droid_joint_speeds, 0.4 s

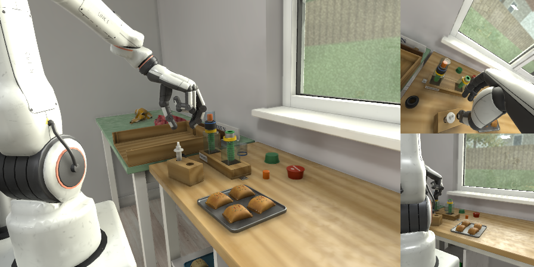R joints -51 -9 122 -62 71 71, 436 265 1007, 3 0 -100, 94 -35 3, 37, tips 21 37 177, 33 96 178, 9 96 178, -14 57 91, -31 56 83. Torso joints 440. Base. Camera 128 -556 1192, 39 88 -25, 90 -42 -7

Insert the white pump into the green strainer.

[-0.13, 0.05, 0.24, -0.04, -0.20, 0.39, 0.72, 0.000, 0.000, 0.000, 0.000, 0.000, 0.000, 0.000, 0.000, 0.000, 0.000, 0.000, 0.003, 0.001, -0.003, 0.003, 0.000, 0.000, 0.000, 0.000]
